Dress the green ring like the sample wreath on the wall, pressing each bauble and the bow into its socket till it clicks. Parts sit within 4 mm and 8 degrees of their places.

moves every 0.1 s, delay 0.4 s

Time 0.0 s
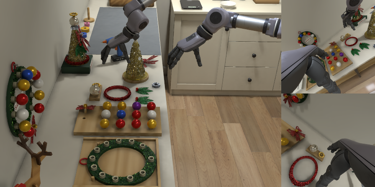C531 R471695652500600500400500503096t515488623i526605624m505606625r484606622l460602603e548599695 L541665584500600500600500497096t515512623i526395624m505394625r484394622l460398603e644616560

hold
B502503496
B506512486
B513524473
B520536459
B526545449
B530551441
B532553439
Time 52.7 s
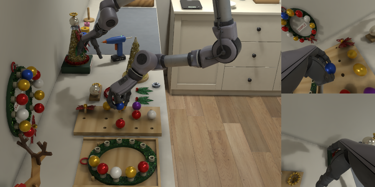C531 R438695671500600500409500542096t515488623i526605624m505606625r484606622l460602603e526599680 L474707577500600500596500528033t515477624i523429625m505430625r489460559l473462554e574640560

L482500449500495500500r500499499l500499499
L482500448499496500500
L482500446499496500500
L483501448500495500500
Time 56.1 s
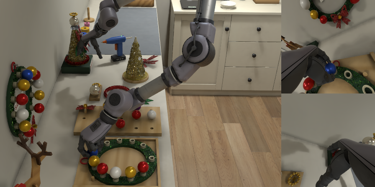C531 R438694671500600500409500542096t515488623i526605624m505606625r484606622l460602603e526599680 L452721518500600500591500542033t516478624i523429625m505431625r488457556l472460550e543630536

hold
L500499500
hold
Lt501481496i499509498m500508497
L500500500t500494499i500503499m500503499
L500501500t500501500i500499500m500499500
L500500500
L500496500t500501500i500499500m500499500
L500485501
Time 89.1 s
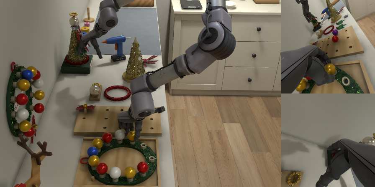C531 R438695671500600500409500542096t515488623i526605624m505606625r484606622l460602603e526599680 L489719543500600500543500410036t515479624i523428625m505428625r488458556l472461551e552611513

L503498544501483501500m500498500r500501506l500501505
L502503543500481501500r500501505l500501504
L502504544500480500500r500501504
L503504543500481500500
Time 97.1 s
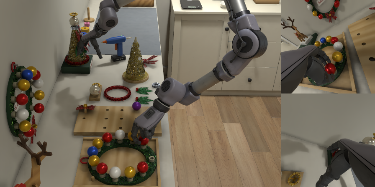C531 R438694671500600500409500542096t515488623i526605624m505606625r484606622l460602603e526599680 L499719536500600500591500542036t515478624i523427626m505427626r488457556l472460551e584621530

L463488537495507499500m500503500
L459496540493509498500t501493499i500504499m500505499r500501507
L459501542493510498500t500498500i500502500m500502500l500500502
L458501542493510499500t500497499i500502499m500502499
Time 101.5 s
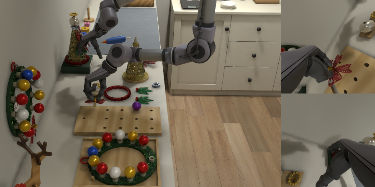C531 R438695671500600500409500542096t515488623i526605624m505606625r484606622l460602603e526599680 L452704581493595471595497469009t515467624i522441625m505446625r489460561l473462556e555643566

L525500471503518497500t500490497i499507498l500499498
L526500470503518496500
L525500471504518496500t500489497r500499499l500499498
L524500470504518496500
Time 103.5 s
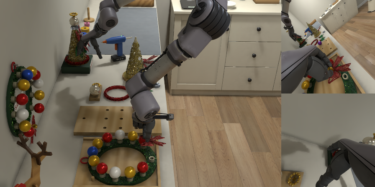C531 R438695671500600500409500542096t515488623i526605624m505606625r484606622l460602603e526599680 L504710518499600500495500400006t515466624i521443625m505447625r488457555l472460551e544595504

L500501499
hold
hold
L500500500500501500500
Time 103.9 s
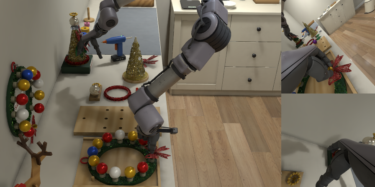C531 R438694671500600500409500542096t515488623i526605624m505606625r484606622l460602603e526599680 L506716516500600500494500400007t515466624i521442625m505447625r488457555l472460551e546604509

L499501501500503499500
L498502502500505499500
L498504501500504500500
L500505500500502500500
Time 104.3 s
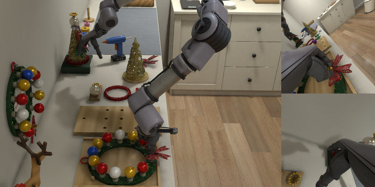C531 R438695671500600500409500542096t515488623i526605624m505606625r484606622l460602603e526599680 L506717516500600500494500400008t515467624i521442625m505447625r488457555l472460551e546604509

L501506500
L500506500
L500506499
L499506500
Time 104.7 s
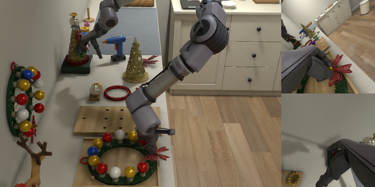C531 R438695671500600500409500542096t515488623i526605624m505606625r484606622l460602603e526599680 L505718516500600500489500401008t515467624i521441625m505447625r488457555l472460551e545607511

L500506500
L500506500
L500508500
L501499501
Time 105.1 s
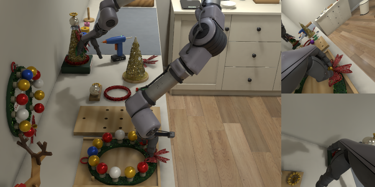C531 R438695671500600500409500542096t515488623i526605624m505606625r484606622l460602603e526599680 L505721516500600500489500401008t515467624i521441625m505447625r488457555l472460551e544610514

Lt501487496
hold
hold
hold
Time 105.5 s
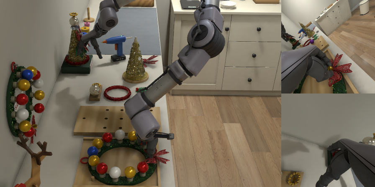C531 R438695671500600500409500542096t515488623i526605624m505606625r484606622l460602603e526599680 L505721516500600500488500401007t515467624i521441625m505448624r488457555l472460551e544611514

hold
L501498500
hold
L501498500
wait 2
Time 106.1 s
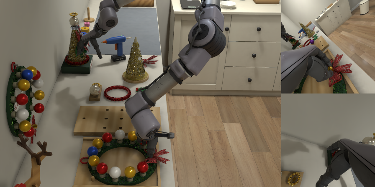C531 R438694671500600500409500542096t515488623i526605624m505606625r484606622l460602603e526599680 L505721516500600500489500401007t515467624i521441625m505448625r488457555l472460551e544610514

hold
L501500500t501493498i500503499m500503499
Lt501500500i500501500m500501500
L501499500t500501500i500499500m500499500
L501496500i500499500
L501487499t500500499i500499500m500498500
L500476498t500501500i500498500
L498464496t500504500i500495500m500493500r500501502l500501502
L496456496t500501500i500498500m500493500r500501505l500501504
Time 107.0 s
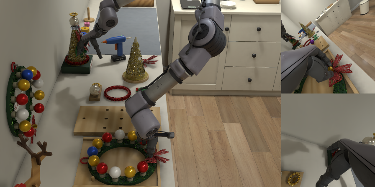C531 R438694671500600500409500542096t515488623i526605624m505606625r484606622l460602603e526599680 L505720516500600500489500401011t515469625i522440625m505447625r488457555l472460551e545610513

L492456492t500503500i500495500m500491500r500501505l500501504
L489462488t500506500i501493500m500490500r500501505l500501505
L489471488t500509500i501490500m500489500r500501505
L492481491t500511500i501489500m500488500r500501505l500501503
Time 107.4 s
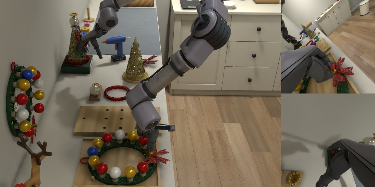C531 R438695671500600500409500542096t515488623i526605624m505606625r484606622l460602603e526599680 L505709515500600500489500401016t515471624i522437625m505443625r488458556l472460552e542591503

L496491496t500512500i501489500m500489500l500501502
Lt500512500i501489500m500489500
L500499500t501509500i501491500m500491500
Li500496500
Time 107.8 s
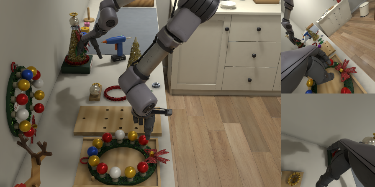C531 R438695671500600500409500542096t515488623i526605624m505606625r484606622l460602603e526599680 L500694511500600499489500401033t514477624i523429625m505430625r489459563l473461558e529575501

Lt500501500
hold
hold
hold
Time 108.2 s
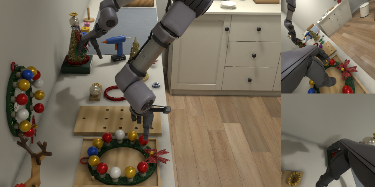C531 R438695671500600500409500542096t515488623i526605624m505606625r484606622l460602603e526599680 L500692511500600500489500401059t515490624i524416625m505417625r489460566l473462559e528574501

hold
hold
hold
hold
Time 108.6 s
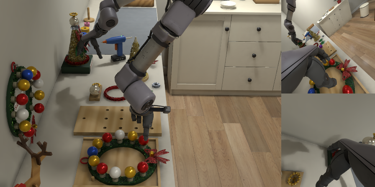C531 R438694671500600500409500542096t515488623i526605624m505606625r484606622l460602603e526599680 L500692510500600500489500401060t515491624i524416625m505416625r489460566l473462559e528574501

hold
hold
hold
hold
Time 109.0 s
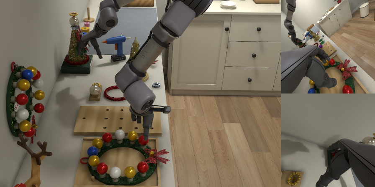C531 R438695671500600500409500542096t515488623i526605624m505606625r484606622l460602603e526599680 L500692510500600500489500401060t515490624i524416625m505416625r489460566l473462559e528574501

done
